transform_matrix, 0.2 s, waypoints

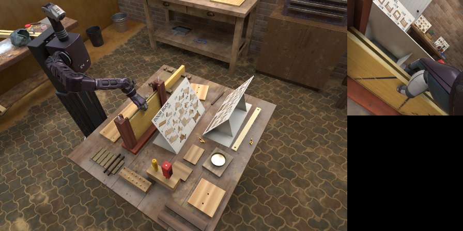R 598 -157 215, -1 1 -100, 97 -25 -1, 20, tips 13 23 104, 20 55 106, 5 55 105, -8 33 49, -16 29 49. Base. Camera 1153 -942 1232, -26 59 -77, 94 32 -8
matrix: 0.253 0.968 -0.006 0.598 0.968 -0.252 0.006 -0.157 0.005 -0.007 -1.000 0.215; gripper: 0.020; thumb: 0.013 0.023 0.104; index: 0.020 0.055 0.106; middle: 0.005 0.055 0.105; ring: -0.008 0.033 0.049; little: -0.016 0.029 0.049
base: 0.000 0.000 0.000

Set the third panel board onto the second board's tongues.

matrix: 0.261 0.965 0.001 0.597 0.965 -0.261 0.004 -0.157 0.004 0.000 -1.000 0.214; gripper: 0.032; thumb: 0.013 0.015 0.104; index: 0.019 0.063 0.105; middle: 0.006 0.063 0.105; ring: -0.008 0.034 0.049; little: -0.015 0.030 0.049
